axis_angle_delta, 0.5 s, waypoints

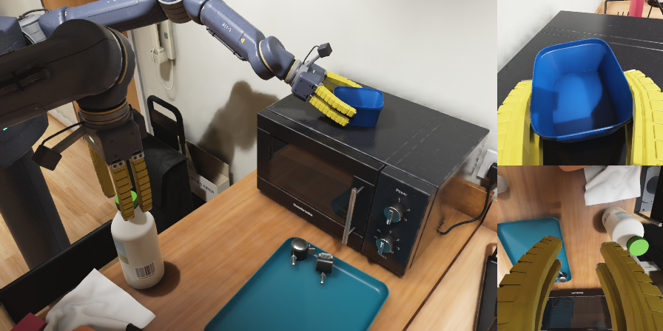R 580 -380 1280, 0 0 -100, -75 67 0, 45. L 956 85 1217, 91 -15 -40, -16 -99 0, 90. Camera 861 -839 1738, -14 78 -62, 99 17 -1

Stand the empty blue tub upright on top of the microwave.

right position: 0.0 0.0 0.0; gripper: 4.4
left position: 0.0 0.0 -0.2; rotation: -0.03 0.07 -1.00 0.5; gripper: 10.5
